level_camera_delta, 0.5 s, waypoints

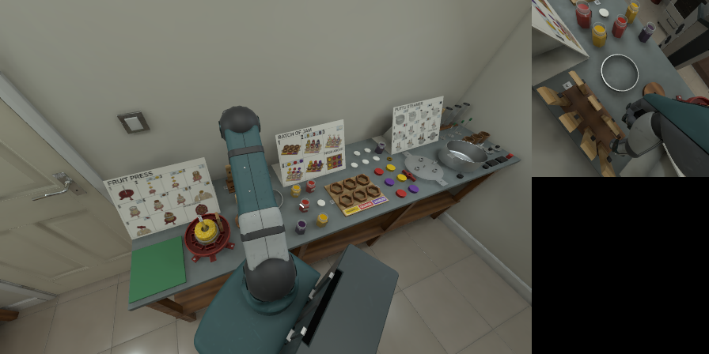R -136 746 716, -30 80 52, 40 60 -69, 3, tips 11 34 124, 22 53 76, 5 53 80. Base. Head -53 49. Camera 902, 0 75 66, 100 0 0

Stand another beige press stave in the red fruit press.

R506502510500507500499t500500500i500499500m500501499 B500500500 E500500
